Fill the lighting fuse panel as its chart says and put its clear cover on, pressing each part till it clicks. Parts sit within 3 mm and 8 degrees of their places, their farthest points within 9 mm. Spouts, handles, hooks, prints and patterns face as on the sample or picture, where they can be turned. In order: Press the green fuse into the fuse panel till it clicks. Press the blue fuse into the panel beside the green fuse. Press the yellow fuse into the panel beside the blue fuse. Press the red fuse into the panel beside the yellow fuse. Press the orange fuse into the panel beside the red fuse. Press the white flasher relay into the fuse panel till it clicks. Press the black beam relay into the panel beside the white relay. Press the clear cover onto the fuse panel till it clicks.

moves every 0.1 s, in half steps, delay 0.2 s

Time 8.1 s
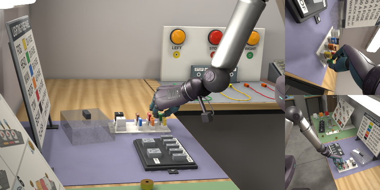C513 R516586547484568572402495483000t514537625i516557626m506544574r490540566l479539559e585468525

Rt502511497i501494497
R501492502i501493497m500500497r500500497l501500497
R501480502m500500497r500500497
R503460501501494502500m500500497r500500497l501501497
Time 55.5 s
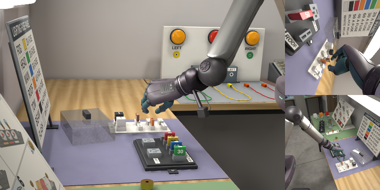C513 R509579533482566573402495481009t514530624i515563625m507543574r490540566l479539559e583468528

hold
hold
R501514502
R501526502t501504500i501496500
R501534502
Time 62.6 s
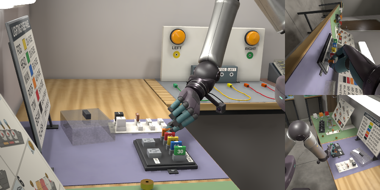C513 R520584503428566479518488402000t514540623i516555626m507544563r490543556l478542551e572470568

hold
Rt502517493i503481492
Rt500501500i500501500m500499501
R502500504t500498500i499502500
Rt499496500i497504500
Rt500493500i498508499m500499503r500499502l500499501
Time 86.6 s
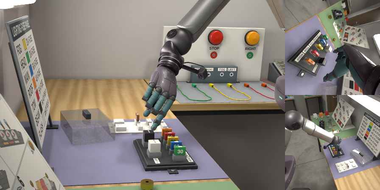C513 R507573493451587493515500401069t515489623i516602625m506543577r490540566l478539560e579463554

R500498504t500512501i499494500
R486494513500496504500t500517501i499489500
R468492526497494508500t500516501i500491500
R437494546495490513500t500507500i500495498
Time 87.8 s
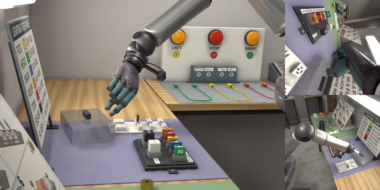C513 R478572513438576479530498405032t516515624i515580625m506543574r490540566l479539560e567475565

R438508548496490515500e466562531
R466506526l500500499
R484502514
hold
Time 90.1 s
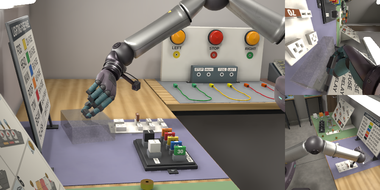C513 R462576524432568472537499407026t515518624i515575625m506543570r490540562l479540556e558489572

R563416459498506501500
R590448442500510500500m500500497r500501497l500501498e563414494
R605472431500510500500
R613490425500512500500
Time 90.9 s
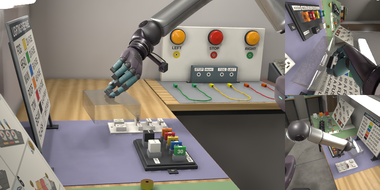C513 R485559508429567478529498404026t515518624i516574625m506544564r490541557l478541552e576466568

R617498423499512498500
R615498424499510498500
R610502428500510500500
R587514445502508499500
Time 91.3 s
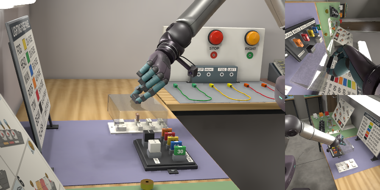C513 R503559495428567482522498402027t515518624i516574625m506545562r490542556l478542551e583460567

R559522465
R531520486500504500500
R514512496
hold
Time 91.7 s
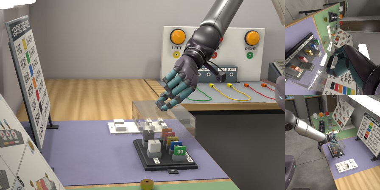C513 R515561486428568486518499402027t515518624i516574625m506545562r490542556l478542551e587458561

hold
hold
hold
R503516501
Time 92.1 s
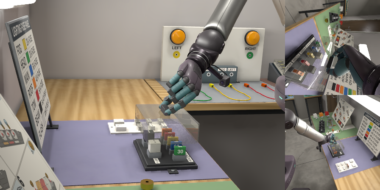C513 R517563486428568486517498402027t515518624i516574625m506545562r490542556l478542551e587458559

R503536501
R502556499
R500560500501502502500
R501550502
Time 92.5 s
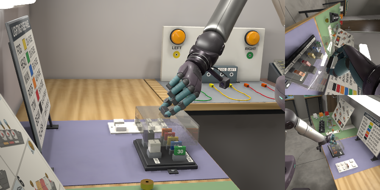C513 R517565486428568486517498402027t515518624i516574625m506545562r490542556l478542551e585458558

R501534502
R503522503
R503516503
R503510501
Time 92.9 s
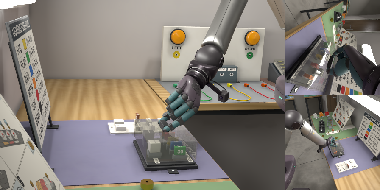C513 R516574485427567487517499401027t515518624i516574625m506545562r490542556l478542551e580463553

hold
hold
hold
R503504501t501523495i502478495m500499501r500501500
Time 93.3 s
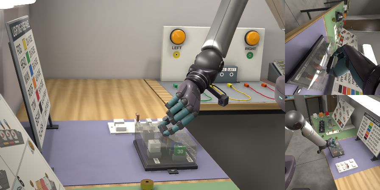C513 R516576486427567487517499401027t515518624i515574625m506545562r490542556l478542551e579464552

R503510501t503535489i504467489
R503516501t504537488i505465487m500500501
R501520502t504538487i505464487
R501526502i506464487m500501500
R501528502
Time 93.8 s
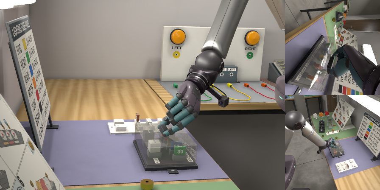C513 R516577485427567487517498401026t513519624i514573625m506545563r490543556l478542551e578464552

R503532501i504463486m500500499
hold
hold
hold
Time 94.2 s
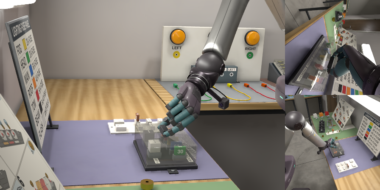C513 R517577486426566486516497401026t511519624i514573625m506545563r490543556l478542551e577465551

R498516501
R500506500
R500496500
R500488500
R500488500
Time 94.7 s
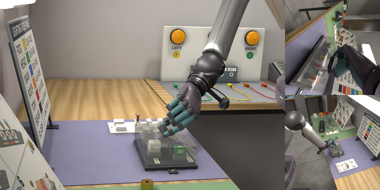C513 R517577486426566486516497401026t512519624i514573625m506545562r490543556l478542551e578465552

R501490502
hold
hold
Rt502530492i505472492
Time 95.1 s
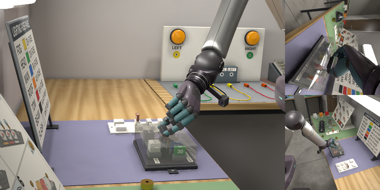C513 R516577485427567487517499401026t514518624i514573625m506545562r490543556l478542551e579464552

R501494502t500510498i501490498
Rt500499500i500501500
Rt499497500i499503500
Rt499495500i499504500
R503498501t499485499i499516499m500499505r500499502l500499501
Rt500485500i500516500m500498507r500498506l500498505
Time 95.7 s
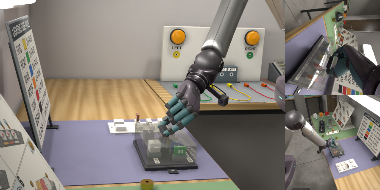C513 R516576486427567487517499401030t515516624i515575625m506545562r490543556l478542551e579464552

Rt500491500i501511500m500499508r500499504l500499504
Rm500500506l500499503
Rm500500504r500500502l500500502
Rt500501500m500500503
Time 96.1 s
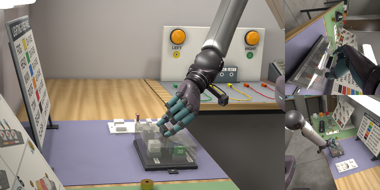C513 R516576485427567487517499401051t515501624i515592625m506543570r490541561l478540555e579464552

Rr500500502l501500502
Rr500500502
R503496501r500500502l501500502
R503492501t500495500i500505500r500500502
R503480501
R503462503r500499501
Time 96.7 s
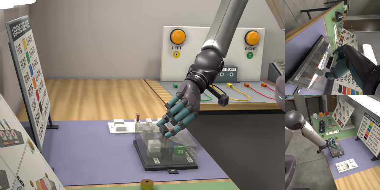C513 R516576485427567487517499401051t515502624i515592625m506543574r490541564l479539559e579464552

R509436505r500499501
R516412506
R527400507
R539398509
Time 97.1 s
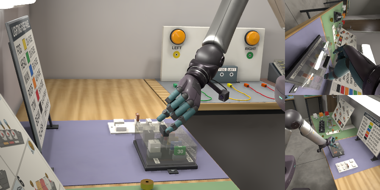C513 R517570486427567487517499401058t515497624i515597625m506543574r490540566l479540559e585459556

R539414509
R534434507
R520462504
hold
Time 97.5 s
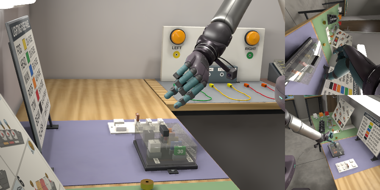C513 R521556486427567487517499401058t515497624i515597625m506543574r490540566l479540559e595453560

R505494502
hold
hold
hold
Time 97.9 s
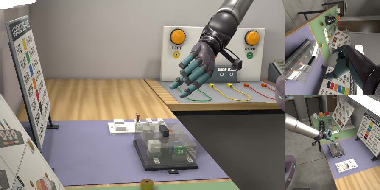C513 R524551487427567487517499401058t515497624i515597625m506543574r490540566l479540559e600451562

hold
hold
hold
hold
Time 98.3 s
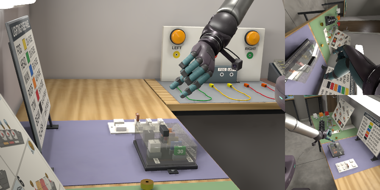C513 R524551487427567487517499401058t515497624i515597625m506543574r490540566l479540559e600451562

hold
hold
hold
hold
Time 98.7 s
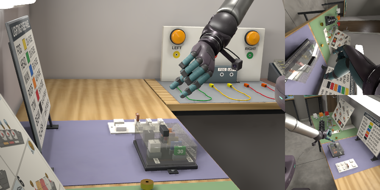C513 R524551487427567487517499401058t515497624i515597625m506543574r490540566l479540559e600451562

done
